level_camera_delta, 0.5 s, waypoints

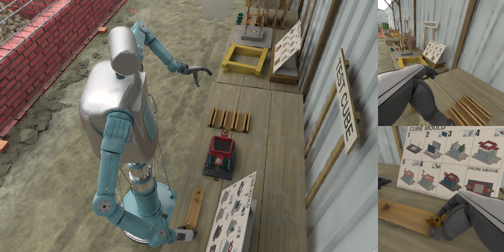R -29 1399 595, 18 79 59, 96 0 -29, 23, tips 16 20 124, 15 73 125, 6 44 74. L 78 1146 1449, 63 64 -44, -57 0 -82, 96, tips 15 26 115, 21 -119 116, 4 -120 117. Base. Camera 1421, -2 73 68, 100 2 0

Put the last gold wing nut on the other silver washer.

R500500500500500500492t500509500i500499500m500500500 L500500500t501501500i500500500m500500500 B500500500
